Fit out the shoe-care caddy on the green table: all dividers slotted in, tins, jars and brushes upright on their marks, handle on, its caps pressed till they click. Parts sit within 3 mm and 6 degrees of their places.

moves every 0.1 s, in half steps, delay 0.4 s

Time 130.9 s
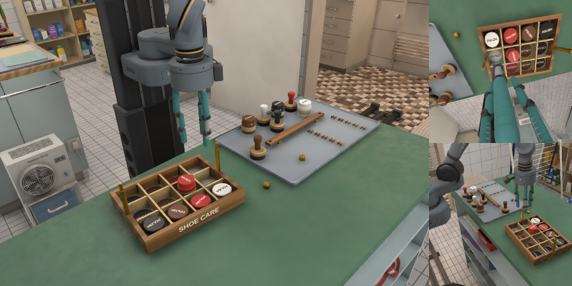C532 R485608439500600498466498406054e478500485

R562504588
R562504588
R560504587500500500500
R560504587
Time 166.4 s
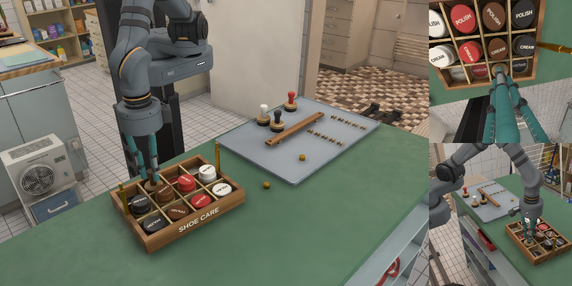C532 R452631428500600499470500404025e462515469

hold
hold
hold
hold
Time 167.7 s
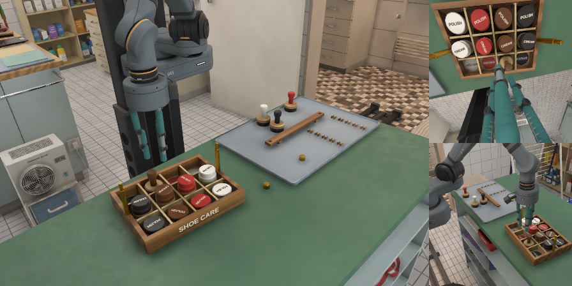C532 R459616435500600499470499404038e466506479

R579496581
R578498582
R577500580
R577500580
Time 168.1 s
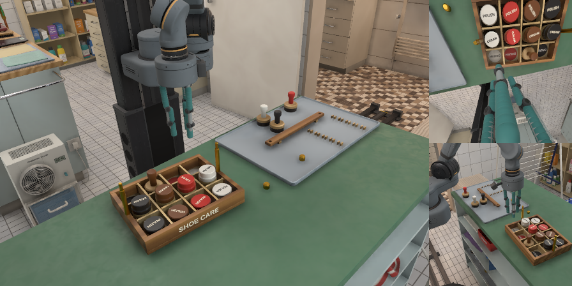C532 R476611452500600499470499405038e477499496

R579498581
R579498581
R579498581
R579498581503498499500
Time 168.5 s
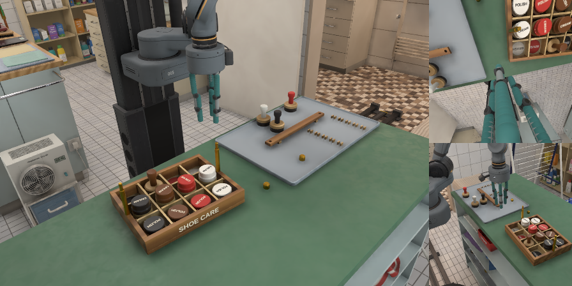C532 R493610470500600499470499405038e486496511

R579498581
R577500580
R577498580
R579498581
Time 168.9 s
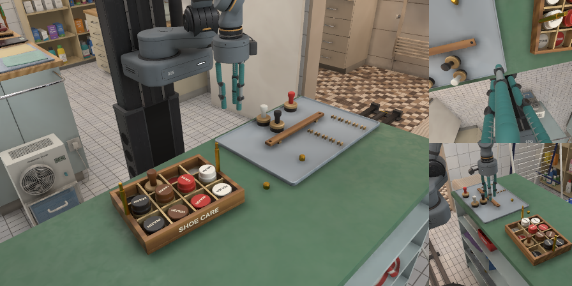C532 R510610488500600499471499404038e493494525

R579498581
R579498581e534514545
R578498578
R577500580
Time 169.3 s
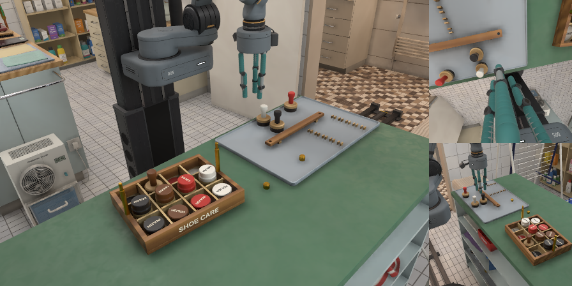C532 R527610506500600499471499404038e499494536

R580500579
R580508577503500499500
R575518574
R558538559501500498500
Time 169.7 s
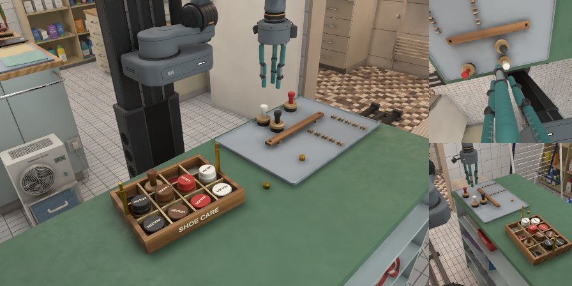C532 R544609524500600499471499404038e506496546

R539554539
R521550517
R508536502
R500518496
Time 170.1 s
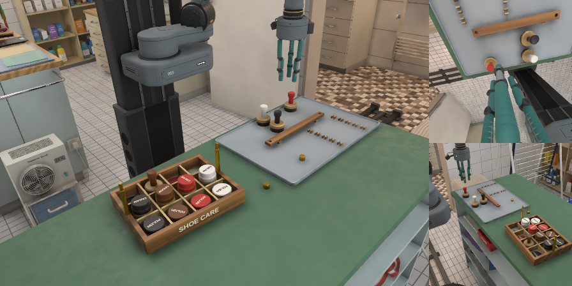C532 R562614542499600500471499404038e519502555

hold
hold
R500500500
hold
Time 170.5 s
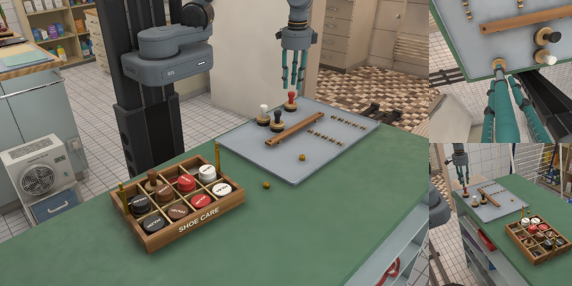C532 R564622544499600500471500404038e524506555

hold
R500514500
R500528500
R500536500
R500534500
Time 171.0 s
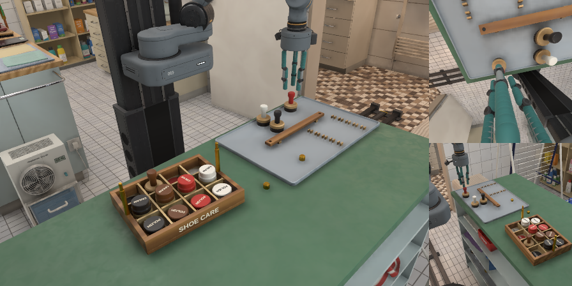C532 R564622544500600500471500404038e524506555

R500528500
R500518500500500500484
R500508500
R500504500
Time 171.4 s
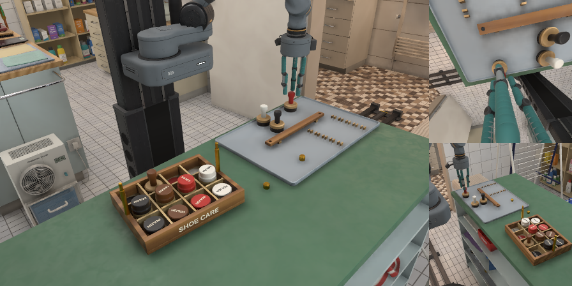C532 R564628544500600500471500404038e527509554

hold
hold
R500480500
R496456498
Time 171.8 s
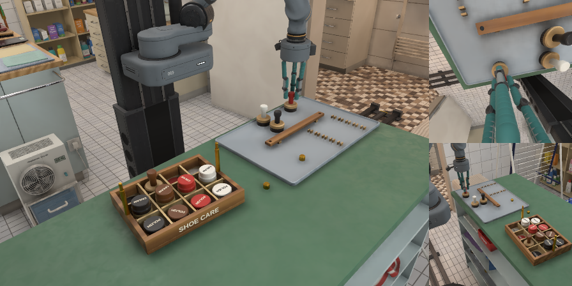C532 R565631544500600500471500404025e529511553

R486432487
R472418471
R455426451
R442444436
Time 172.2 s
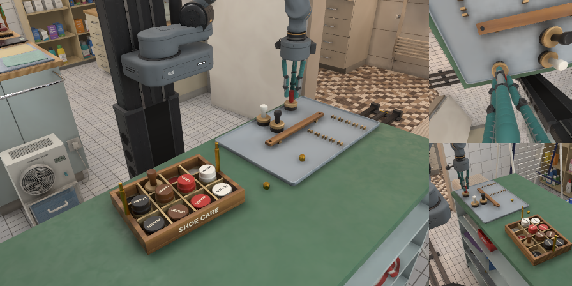C532 R565628544500600500471500404025e528510554

R433462427e447476476
R429474423
R426484424
R425490421499502502500
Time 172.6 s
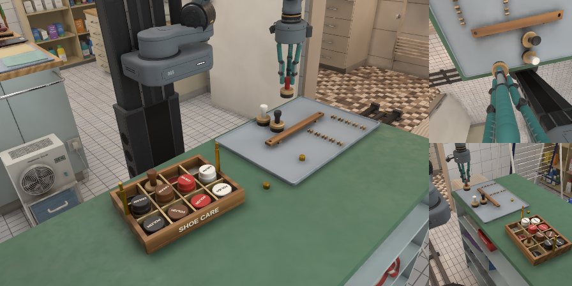C532 R555611535501600500471500404025e513499551

R426492419
R426494419
R427494422
R427494422
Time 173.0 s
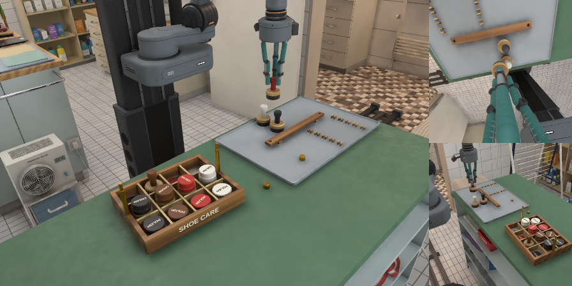C532 R540607518501600500471501404025e503495544

R428494420
R427494422
R427494422
R427492422
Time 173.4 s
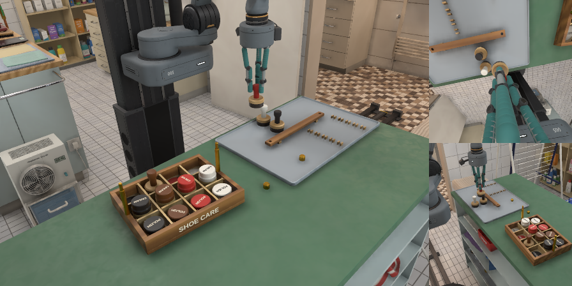C532 R526606502501600501470501404025e498494538

R427492422
R428494420
R429494423
R427494422
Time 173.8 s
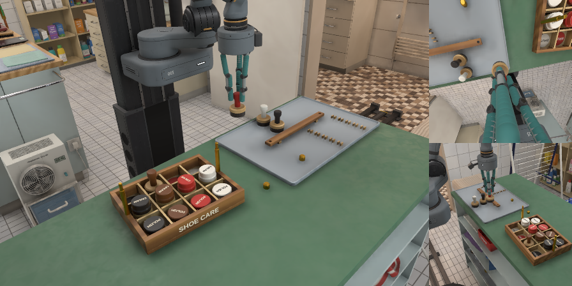C532 R509604485500600501470501404025e493493528

R427494422e474512443
R427498422e473516440
R429504423497502501500
R430514424
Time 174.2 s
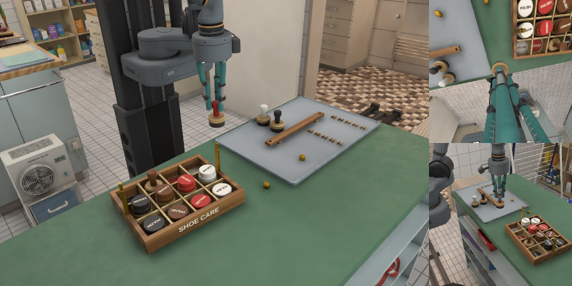C532 R494603468500600501470501405025e487494516

R431530426
R439546434
R458560455
R479566474
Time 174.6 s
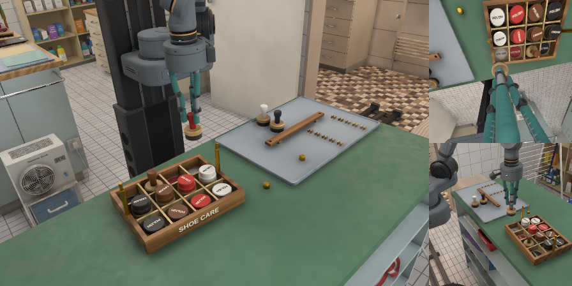C532 R477603451500600501470501405025e481497501

R494552490
R500534500
R501516503
hold
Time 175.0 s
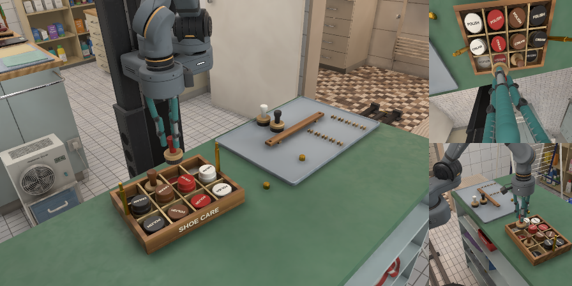C532 R466616438500600501470501405025e472505483

hold
hold
hold
R500516500
